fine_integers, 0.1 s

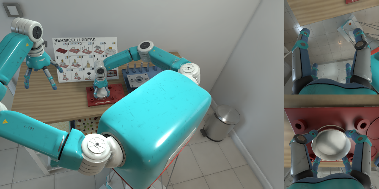R 513 -121 38, 0 0 -100, -98 -21 0, 88, tips 0 -52 123, 50 0 123, 0 50 123, -51 0 123. L 448 207 410, 0 0 -100, 0 -100 0, 126, tips 0 73 123, 73 0 123, 0 -73 123, -73 0 123. Base. Camera -186 401 973, 39 -56 -73, -73 -67 12
51261,-12146,3776,24452,-19714,-39,8820,0,-5194,12303,4981,0,12307,0,4966,12314,-5107,0,12302,44848,20663,40958,31412,1,-28,12610,0,7271,12312,7280,0,12308,0,-7276,12310,-7279,0,12309,0,0,0

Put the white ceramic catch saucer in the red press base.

51265,-12155,3745,24451,-19713,-58,7355,0,-4580,12304,3881,150,12257,0,3868,12273,-3957,150,12252,44870,20660,40946,31412,1,-17,12610,0,7273,12311,7280,0,12308,0,-7277,12309,-7280,0,12308,23,0,1
